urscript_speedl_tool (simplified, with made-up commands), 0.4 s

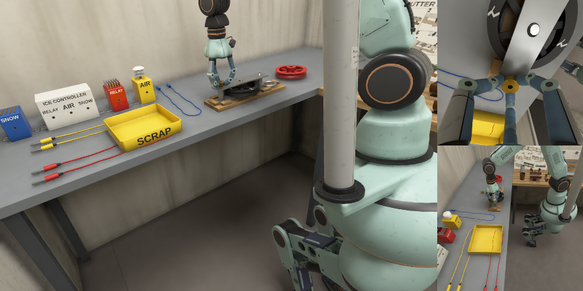R -17 294 888, 0 100 -1, 42 -1 -91, 24, tips 0 -20 143, 17 10 144, -18 10 144. Base. Camera 1180, -4 53 85, 100 8 0

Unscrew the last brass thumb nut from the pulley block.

speedl(in_tool([0.000, -0.001, 0.001, 0.00, 0.00, -0.52]), a=5)
rq_move(204)
set_thumb([0.000, -0.085, 0.052])
set_index([0.099, 0.059, 0.088])
set_middle([-0.108, 0.052, 0.089])
set_base([0.000, 0.000, 0.000])
